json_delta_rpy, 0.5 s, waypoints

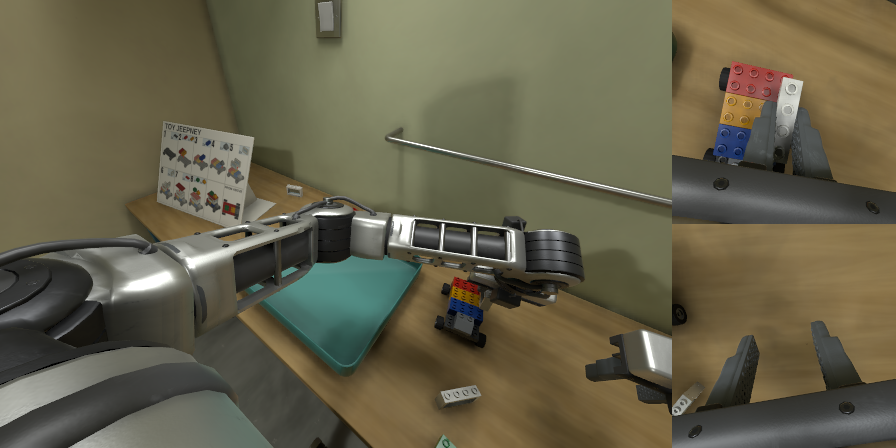R 441 -212 865, 27 4 -96, 13 -99 0, 46. L 529 -39 848, 48 6 -87, 12 -99 0, 14. Base. Head 35 38. Camera 111 49 1245, 64 45 -62, 57 -82 0

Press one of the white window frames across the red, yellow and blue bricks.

{"right": {"position": {"x": -0.1, "y": 0.2, "z": 0.0}}, "left": {"position": {"x": -1.0, "y": 0.9, "z": -10.5}, "grip": 0.00}, "base": {"forward": -0.1, "left": 0.0, "turn_left": 0.0}}
